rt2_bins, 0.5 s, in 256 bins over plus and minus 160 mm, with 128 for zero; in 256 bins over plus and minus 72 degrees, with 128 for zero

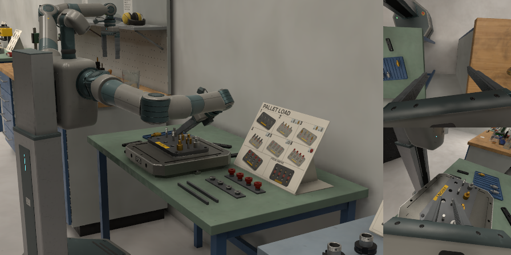R 337 -450 165, -18 78 -60, 97 23 0, 36. L 541 467 394, 0 0 -100, 0 100 0, 128. Base. Camera -981 -2135 703, 61 75 -24, 78 -63 0

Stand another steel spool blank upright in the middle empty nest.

0 172 175 130 100 120 153 177 128 128 128 128 128 128 0 128 128 128
